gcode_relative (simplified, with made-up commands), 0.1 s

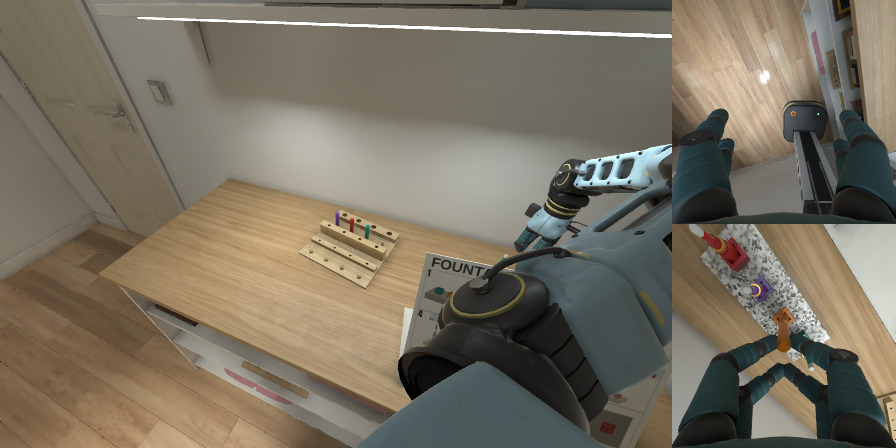R 70 -729 141, 0 0 -100, 26 97 0, 7, tips 18 -12 130, 19 11 130, -19 5 129, -19 -5 129. L 509 213 340, 0 0 -100, 0 -100 0, 112, tips 19 66 131, 19 -66 131, -19 -66 131, -19 66 131. Base. Head -46 41. Camera 111 -61 634, 52 -54 -66, -72 -70 0

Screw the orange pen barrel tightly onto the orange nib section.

T1 G91 G1 X-0.4 Y-1.3 Z0.0 A0.1 B0.1 C-4.1 S0.0
